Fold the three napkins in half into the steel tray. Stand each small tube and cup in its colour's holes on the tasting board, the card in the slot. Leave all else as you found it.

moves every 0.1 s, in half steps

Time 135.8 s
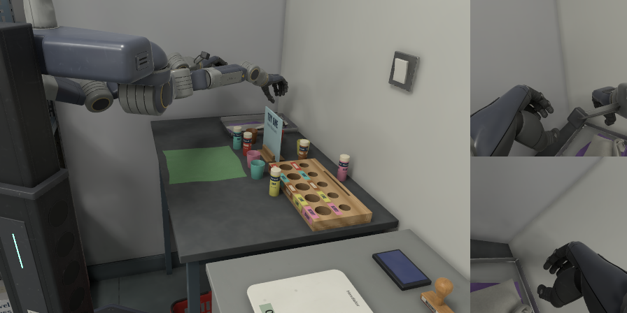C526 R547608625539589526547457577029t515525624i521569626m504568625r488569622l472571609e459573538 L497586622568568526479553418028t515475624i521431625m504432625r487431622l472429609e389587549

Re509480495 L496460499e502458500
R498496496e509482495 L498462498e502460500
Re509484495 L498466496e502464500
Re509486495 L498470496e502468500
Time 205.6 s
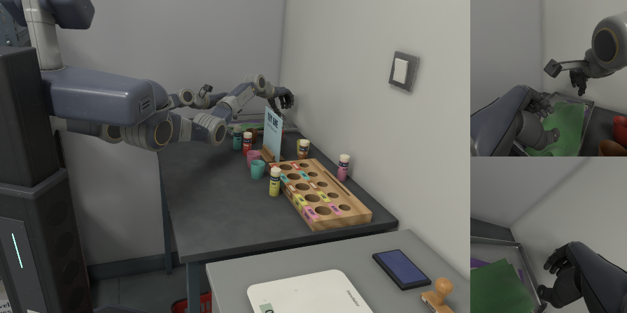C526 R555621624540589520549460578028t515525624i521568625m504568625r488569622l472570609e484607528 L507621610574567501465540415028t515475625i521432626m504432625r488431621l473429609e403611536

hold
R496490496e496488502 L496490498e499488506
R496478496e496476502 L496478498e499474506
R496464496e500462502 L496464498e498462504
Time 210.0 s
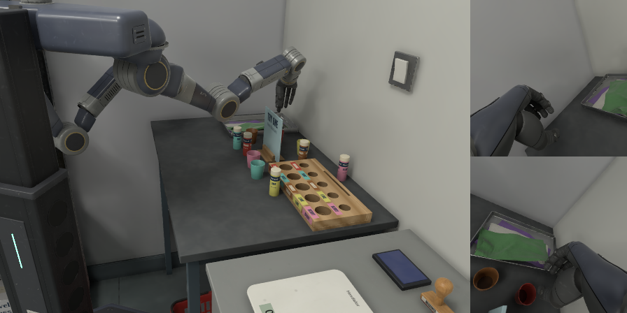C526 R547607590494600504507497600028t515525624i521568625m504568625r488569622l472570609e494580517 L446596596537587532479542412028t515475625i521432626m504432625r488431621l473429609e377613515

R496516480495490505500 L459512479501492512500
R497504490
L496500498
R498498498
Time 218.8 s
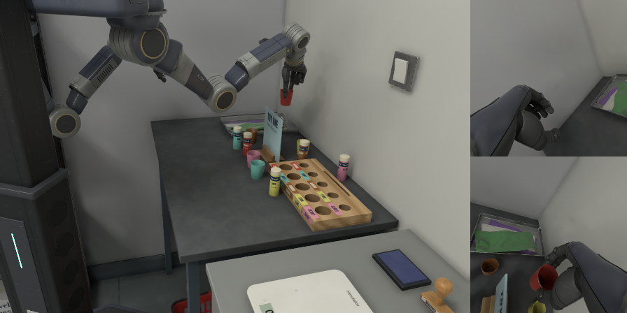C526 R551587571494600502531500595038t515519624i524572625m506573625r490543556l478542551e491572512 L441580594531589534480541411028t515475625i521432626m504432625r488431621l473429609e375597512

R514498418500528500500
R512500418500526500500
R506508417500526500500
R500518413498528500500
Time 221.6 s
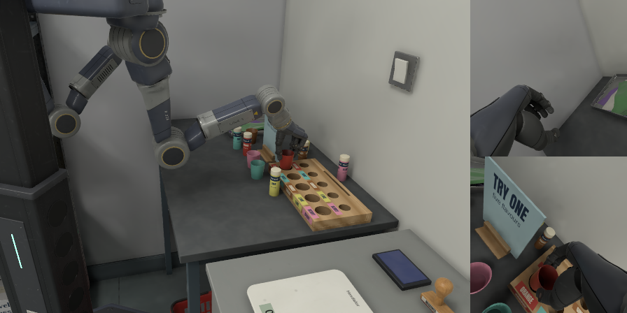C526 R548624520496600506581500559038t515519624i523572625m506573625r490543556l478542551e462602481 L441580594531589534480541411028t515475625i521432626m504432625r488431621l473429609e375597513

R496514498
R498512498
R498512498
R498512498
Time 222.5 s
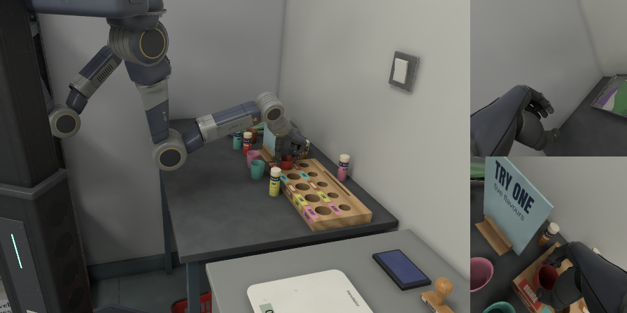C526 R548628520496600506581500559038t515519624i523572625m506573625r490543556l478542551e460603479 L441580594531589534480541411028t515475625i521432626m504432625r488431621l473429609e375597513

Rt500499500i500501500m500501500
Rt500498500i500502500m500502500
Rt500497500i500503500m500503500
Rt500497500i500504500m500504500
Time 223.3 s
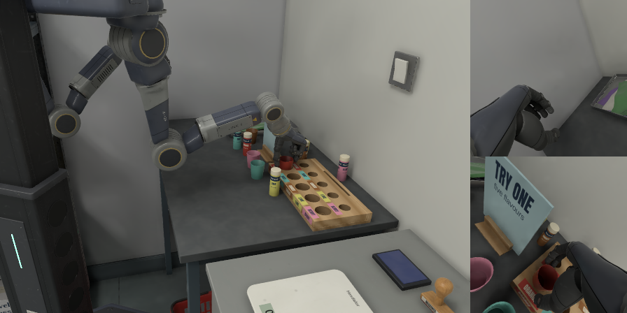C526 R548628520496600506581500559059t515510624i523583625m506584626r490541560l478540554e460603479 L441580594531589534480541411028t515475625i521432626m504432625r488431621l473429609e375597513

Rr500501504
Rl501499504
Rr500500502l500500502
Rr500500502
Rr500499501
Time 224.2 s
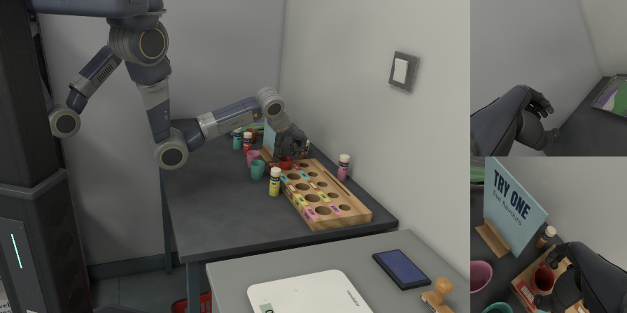C526 R548624520496600506581500559060t515509624i523584625m506584626r490540566l479539560e461602480 L441580594531589534480541411028t515475625i521432626m504432625r488431621l473429609e375597513

R498472498
hold
R498496500
hold
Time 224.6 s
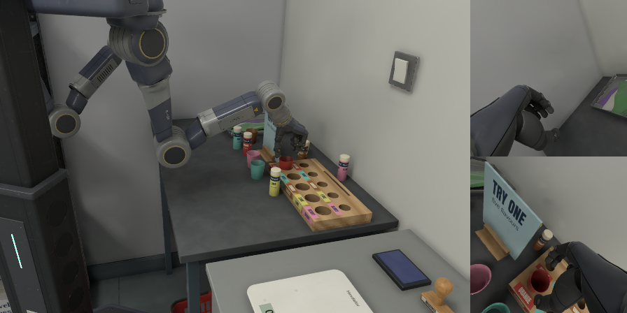C526 R548620520496600506581500559060t515509624i523584625m506584626r490540566l479539560e463602482 L441580594531589534480541411028t515475625i521432626m504432625r488431621l473429609e375597513

hold
hold
R465496494496514498500
R432492488491528495500
R418488486489532493500
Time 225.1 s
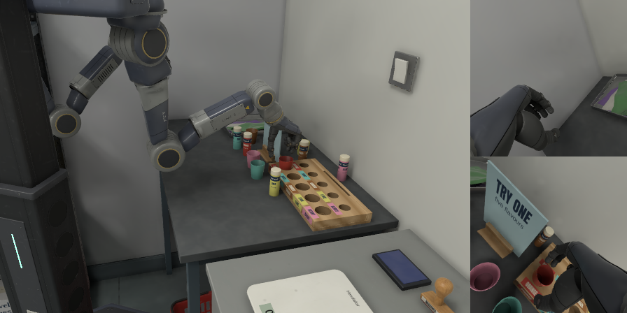C526 R541620519498600503586500551060t515509624i523584625m506584626r490540566l479539560e456603477 L441580594531589534480541411028t515475625i521432626m504432625r488431621l473429609e375597513

R422490487491530495500
R441504491494524497500
R461516495494518499500
R471522495494514499500
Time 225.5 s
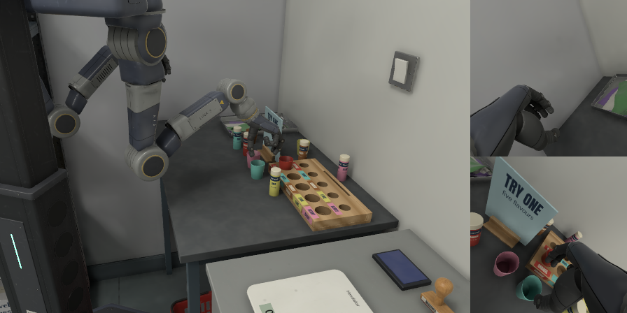C526 R528620517502600497594499533060t515509624i523584625m506584626r490540566l479539560e448605466 L440580594531589534480541411028t515475625i521432626m504432625r488431621l473429609e375597513

R473524495496512498500
R481526496498508500500
R490528499
R496532498
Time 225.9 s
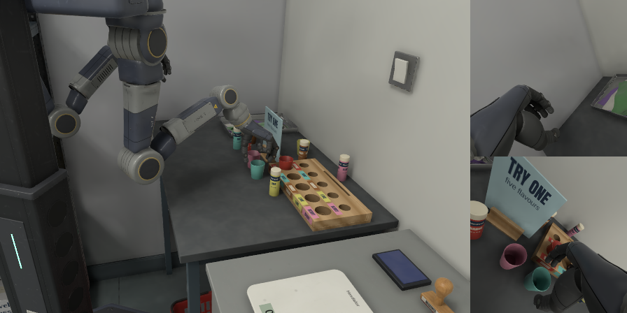C526 R524626516502600495596500527060t515509624i523584625m506584626r490540566l479539560e446604461 L441580594531589534480541411028t515475625i521432626m504432625r488431621l473429609e375597513

R498530498
R500518498
hold
R498498498
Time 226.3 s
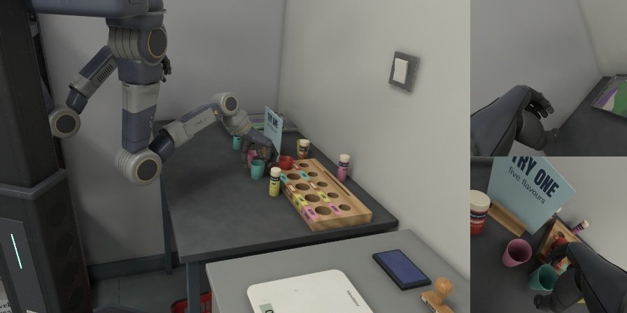C526 R524631516502600495596500528060t515509624i523584625m506584626r490540566l479539560e445604459 L441580594531589534480541411028t515475625i521432626m504432625r488431621l473429609e375597513

hold
Rt500505500i500495500m500496500
Rm500495500
Rt500505500i500495500m500495500
Rt500504500i500495500m500495500
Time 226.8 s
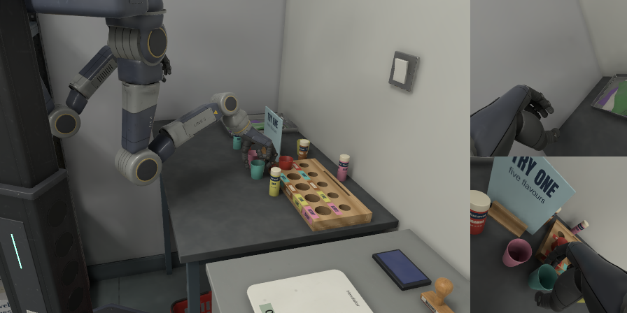C526 R524631516502600495596500528050t515514624i523578625m506579626r490540566l479539560e445604459 L441580594531589534480541411028t515475625i521432626m504432625r488431621l473429609e375597513

Rt500504500i500495500m500495500
Rt500504500i500496500m500495500
Rt500504500i500496500m500495500
Rt500504500i500496500m500494500
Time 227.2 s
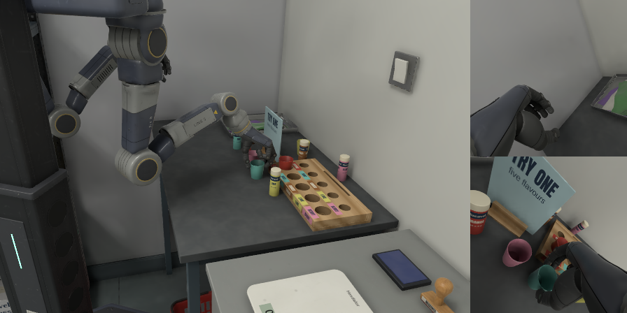C526 R524631516502600495596500528041t515517625i523573625m506573626r490540566l479539560e445604459 L441580594531589534480541411028t515475625i521432626m504432625r488431621l473429609e375597513

Rt500499500i500499500m500499500
Rt500504499m500498499
Rt500510498i500498499m500497498r500500498l500500498
Rt501513498i500496499m500495498r500500497l501500497
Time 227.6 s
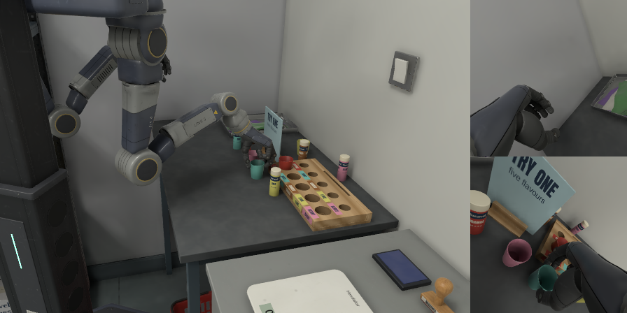C526 R524631516502600495596500528039t515519624i524573625m506573625r490540565l479539558e445604459 L441580594531589534480541411028t515475625i521432626m504432625r488431621l473429609e375597513

Ri500495499m500494498r500500497
Ri499494499m500493498r500500497l501501497
Rr500500497
Rr500500497l500500498
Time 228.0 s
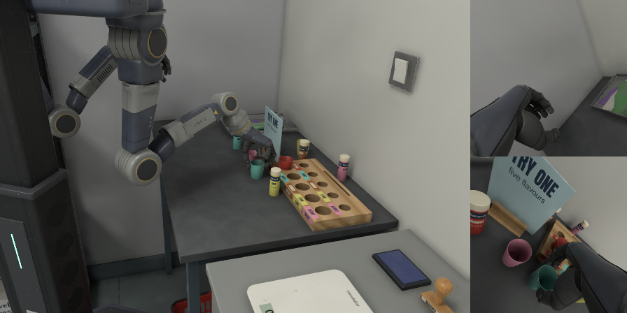C526 R524631516502600495596500528038t515519624i524572625m506572625r490540561l479540555e445604459 L441580594531589534480541411028t515475625i521432626m504432625r488431621l473429609e375597513

Rr500500497l500500498
R498496498
R498480498r500501498l500501498
R500462498
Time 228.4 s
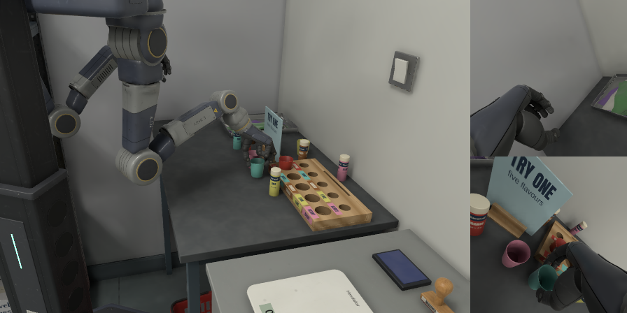C526 R524628516502600495596500528038t515519624i523572625m506572625r490540558l479541553e445604460 L441580594531589534480541411028t515475625i521432626m504432625r488431621l473429609e375597513

R503450494
R509444489r499501499l500501499
R512442486
R514444486
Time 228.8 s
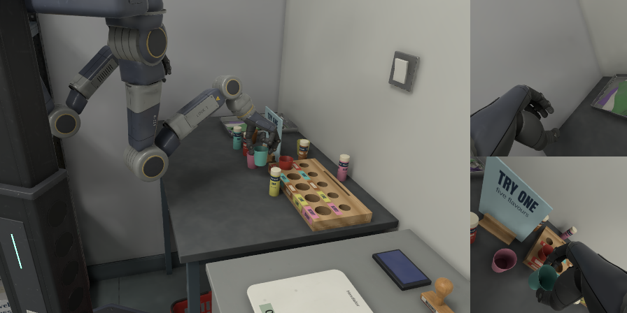C526 R527616514502600495596500528038t515519624i523572625m506572625r490541557l478542552e448605466 L441580594531589534480541411028t515475625i521432626m504432625r488431621l473429609e375597513

R530464482500498500500r500501499l500500499
R546484476500496500500
R553494474500496500500
R555496471500496500500
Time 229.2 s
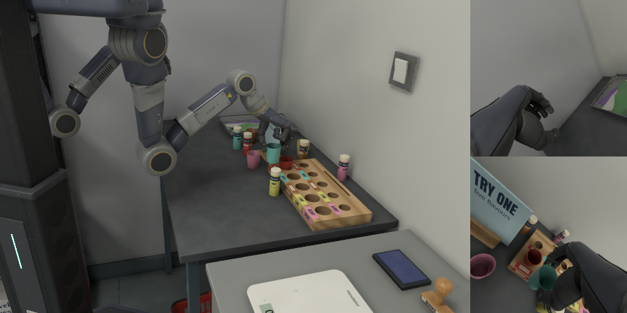C526 R537613509501600495595500530038t515519624i523572625m506572625r490542556l478542551e453604474 L441580594531589534480541411028t515475625i521432626m504432625r488431621l473429609e375597513

R555494471500496498500
R553496476500494498500
R552512482500492500500
R547528488500492500500
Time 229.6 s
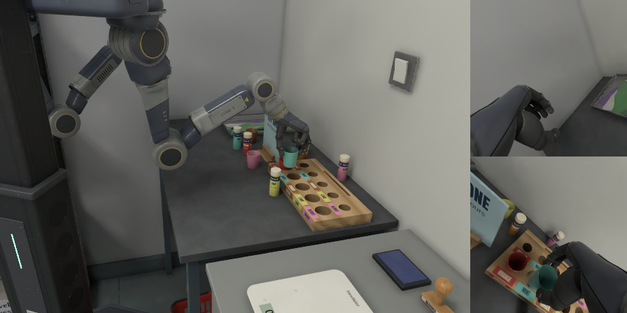C526 R549615505501600495594501535038t515519624i523572625m506572625r490542556l478542551e460602480 L441580594531589534480541411028t515475625i521432626m504432625r488431621l473429609e375597513

R528536495
R506534499
R496520498
R496504498
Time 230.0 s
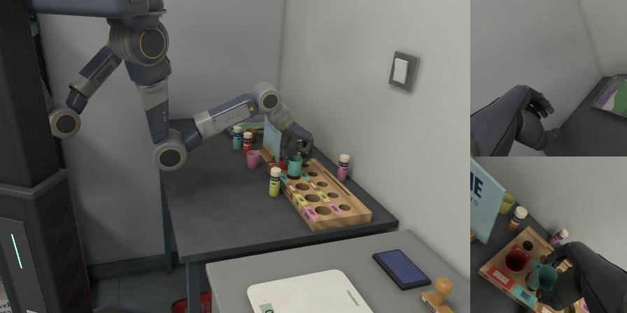C526 R552621505502600495593500536038t515519624i523572625m506572625r490542556l478542551e460603479 L441580594531589534480541411028t515475625i521432626m504432625r488431621l473429609e375597513

hold
hold
hold
hold
R498504498
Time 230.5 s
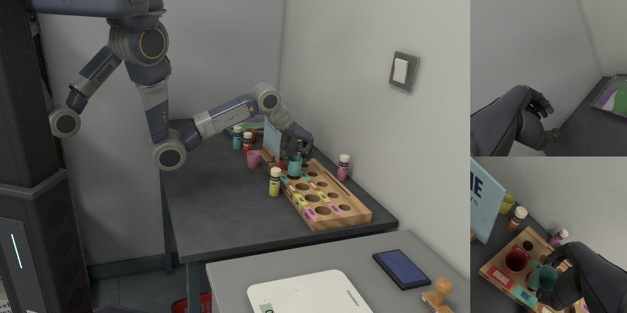C526 R552621505502600495593500536038t515519624i523572625m506572625r490542556l478542551e460603479 L441580594531589534480541411028t515475625i521432626m504432625r488431621l473429609e375597513

R500510498
R500512500
R498512498
R498512498
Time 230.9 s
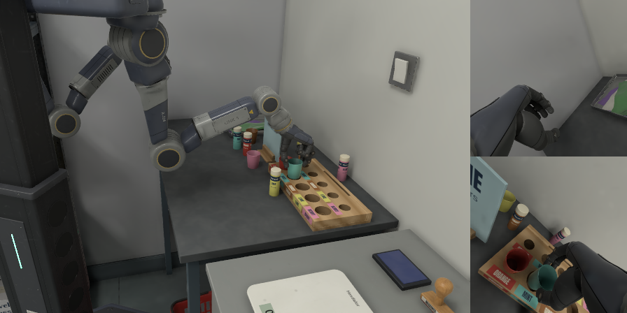C526 R552624505502600495593500536038t515519624i523572625m506572625r490542556l478542551e459603478 L441580594531589534480541411028t515475625i521432626m504432625r488431621l473429609e375597513

R498510498
R498510500
R498510500
R498512498
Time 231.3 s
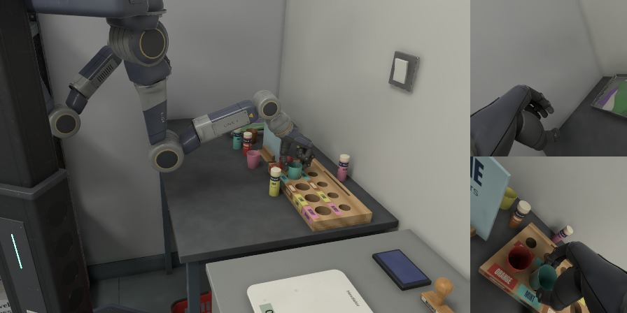C526 R552626505502600495593500536038t515519624i523572625m506572625r490542556l478542551e458603478 L441580594531589534480541411028t515475625i521432626m504432625r488431621l473429609e375597513

R496510498
R496506498
hold
hold
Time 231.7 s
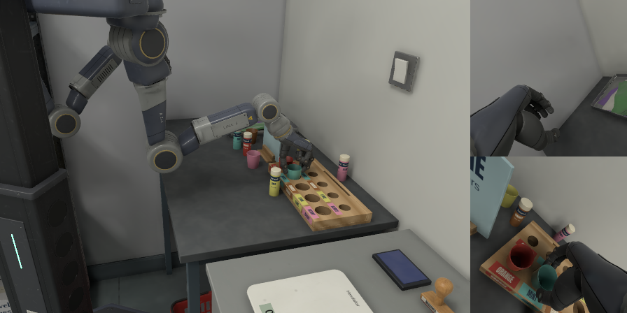C526 R552628505502600495593500536038t515519624i523572625m506572625r490542556l478542551e458603477 L441580594531589534480541411028t515475625i521432626m504432625r488431621l473429609e375597513

hold
Rt500506500i500498500m500497500
Rt499500500i500499500m500499500
Rt500499500i500502500m500501500
Rt500498500i500503500m500503500
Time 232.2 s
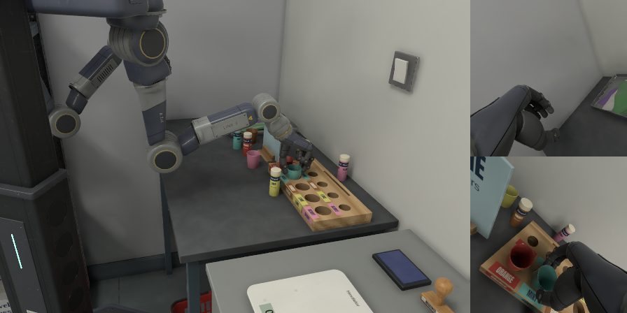C526 R552628505502600495593500536042t515517624i524574625m506574625r490542556l478542551e458603477 L441580594531589534480541411028t515475625i521432626m504432625r488431621l473429609e375597513

Rt500497500i500504500m500504500
Rt500493500i500508500m500509500r500499502l500499501
Rt500493500i500508500m500509500r500497503l501497503
Rr500499506l501498505
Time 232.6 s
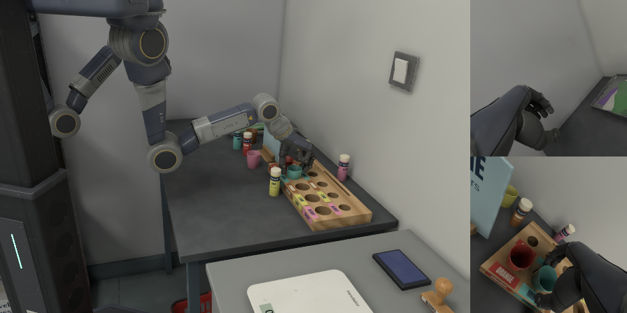C526 R552628505502600495593500536057t515510624i524582625m506583626r490540559l478539553e458603477 L441580594531589534480541411028t515475625i521432626m504432625r488431621l473429609e375597513

Ri500503500r500500504
Rr500499503
Rr500500502l500500502
Rr500500502
Rr500500502l500500502
Rr500500502
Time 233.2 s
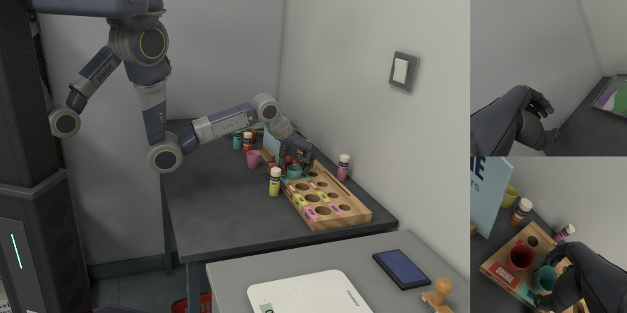C526 R552628505502600495593500536060t515509624i524584625m506584626r490540564l478539558e458603477 L441580594531589534480541411028t515475625i521432626m504432625r488431621l473429609e375597513

R498490498l501500502
R498474498
R498464498r500500501
R498462498
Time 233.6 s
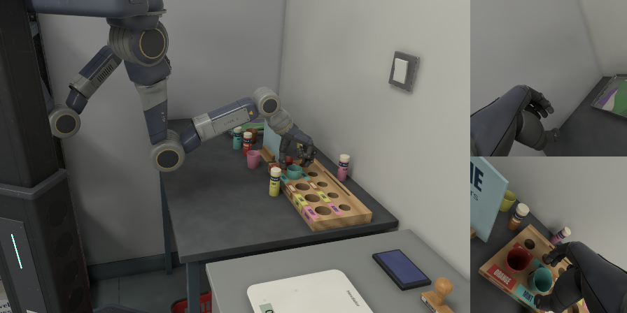C526 R552623505502600495593500536060t515509624i524584625m506585626r490540566l479539559e459603478 L441580594531589534480541411028t515475625i521432626m504432625r488431621l473429609e375597513

R498470498
hold
R498496498
hold
hold
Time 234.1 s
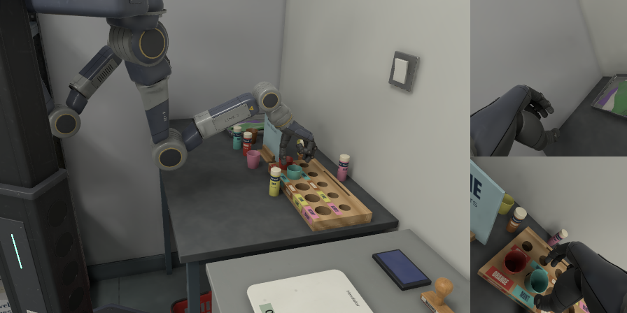C526 R552620505502600495593500536060t515509624i524584625m506585626r490540566l479539559e460603480 L441580594531589534480541411028t515475625i521432626m504432625r488431621l473429609e375597513

R470484518500500498500
R442472535498498498500
R429466543496498498500
R429466543496498498500
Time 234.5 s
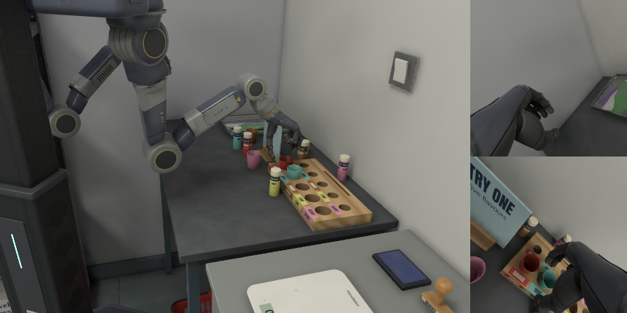C526 R541614512503600493593499537060t515509624i524584625m506585626r490540566l479539559e456603477 L441580594531589534480541411028t515475625i521432626m504432625r488431621l473429609e375597513

R431468542496498498500
R435472546494498499500
R441478563494496499500
R449486581494496497500
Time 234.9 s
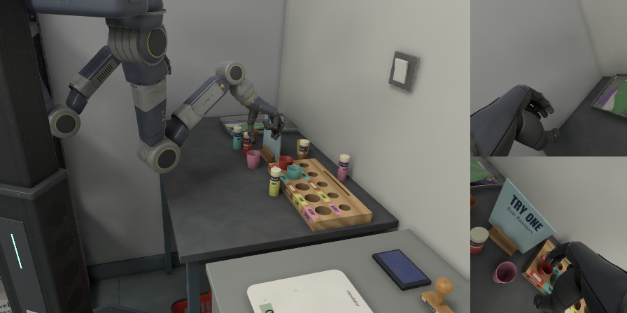C526 R527609525506599489592499539060t515509624i524584625m506585626r490540566l479539559e454604476 L441580594531589534480541411028t515475625i521432626m504432625r488431621l473429609e375597513

R452492588492494497500
R452492590492494497500
R452490590492494497500
R454490588492494497500
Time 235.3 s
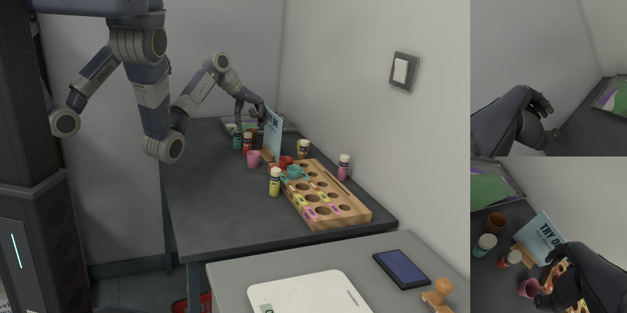C526 R517608545509598482590500543060t515509624i524584625m506585626r490540566l479539559e456602485 L441580594531589534480541411028t515475625i521432626m504432625r488431621l473429609e375597513

R465496583494496497500
R479500577496498498500
R487502574498500498500
R489502574498500498500
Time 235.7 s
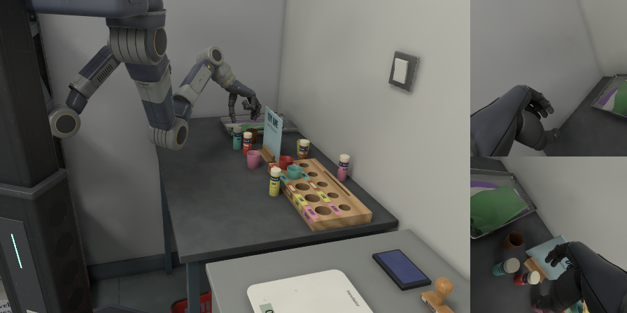C526 R513608562510597478590500544060t515509624i524584625m506585626r490540566l479539559e458597497 L441580594531589534480541411028t515475625i521432626m504432625r488431621l473429609e375597513

R489502574498498498500
R490504572498498498500
R501510556498500498500
R515516541
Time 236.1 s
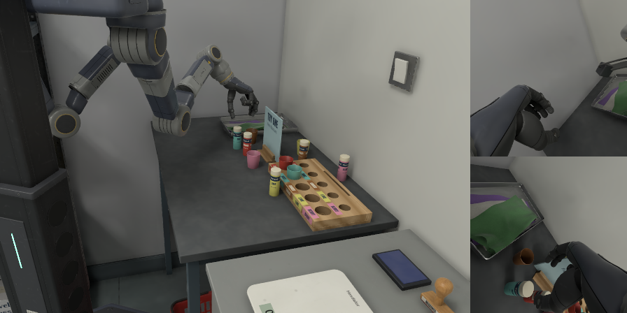C526 R513610576511596476590500544060t515509624i524584625m506585626r490540566l479539559e459591507 L441580594531589534480541411028t515475625i521432626m504432625r488431621l473429609e375597512

R522520534500500498500
R522522534
R522522536
R522520532500500498500
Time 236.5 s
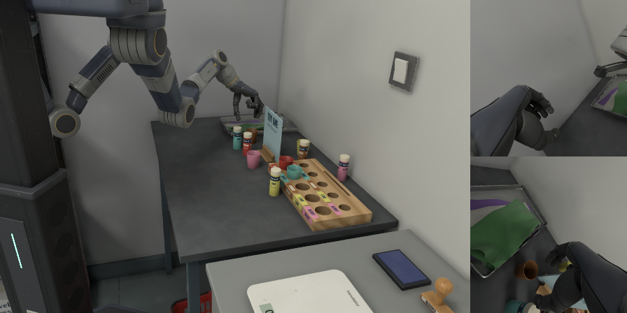C526 R518615584512596475590500544060t515509624i524584625m506585626r490540566l479539559e462587513 L441580594531589534480541411028t515475625i521432626m504432625r488431621l473429609e375597512

R516522520
R511526507
R510526499
R510526497
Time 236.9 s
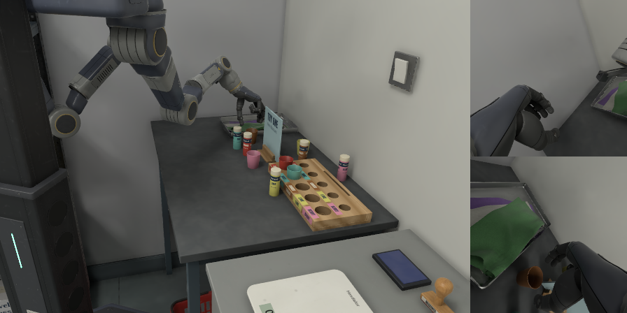C526 R522621586513596475590500544060t515509624i524584625m506585626r490540566l479539559e464585514 L441580594531589534480541411028t515475625i521432626m504432625r488431621l473429609e375597512

R506530499
R500536498
R498538498
R498534498
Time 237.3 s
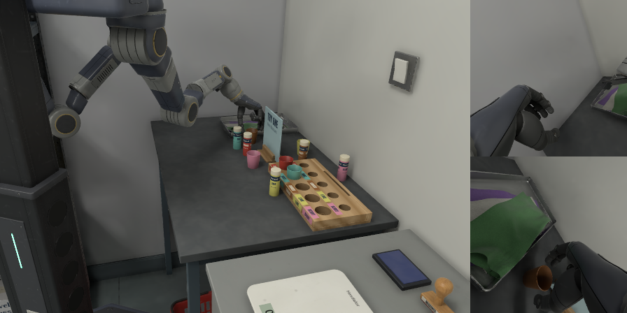C526 R522629586513596475590500544060t515509624i524584625m506585626r490540566l479539559e464586513 L441580594531589534480541411028t515475625i521432626m504432625r488431621l473429609e375597512

R498520498
hold
hold
hold
Rt500505500i500495500m500495500
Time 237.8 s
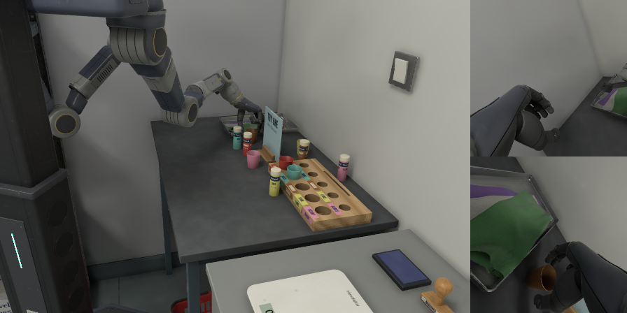C526 R522631586513596475590499544060t515509624i524584625m506584626r490540566l479539559e464586513 L441580594531589534480541411028t515475625i521432626m504432625r488431621l473429609e375597512

hold
Rt500505500i500495500m500495500
Rt500504500i500495500m500495500
Rt500504500i500495500m500495500
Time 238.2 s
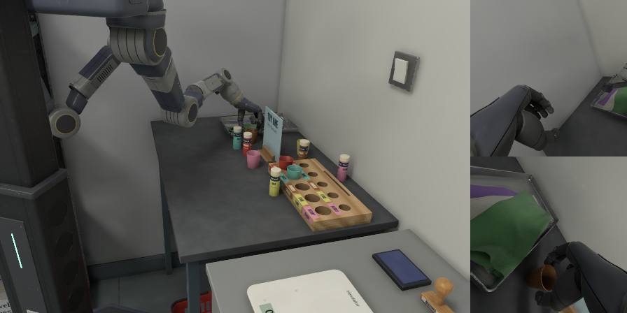C526 R522631586513596475590499544047t515515624i524577625m506577626r490540566l479539559e464586513 L441580594531589534480541411028t515475625i521432626m504432625r488431621l473429609e375597512

Rt500504500i500495500m500494500
Rt500504500i500495500m500494500
Rt500504500i500496500m500494500
Rt500500499i500501500m500499499
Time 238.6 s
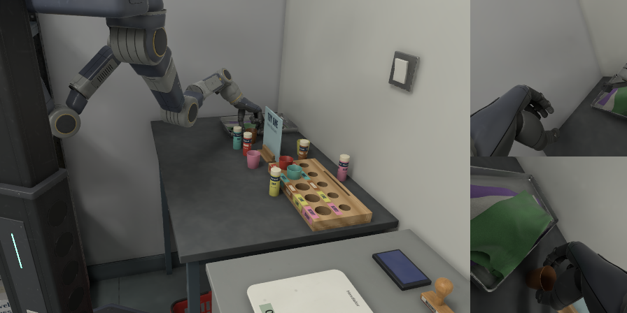C526 R522631586513596475590499544040t515517625i524572625m506572626r490540566l479539559e464586513 L441580594531589534480541411028t515475625i521432626m504432625r488431621l473429609e375597512

Rt500505499i500499500m500498499r500500499
Rt500510498i499497499m500496498r500500497l500500498
Rt500511499i499496500m500495499
Ri499495500m500494499r500500497l501500497
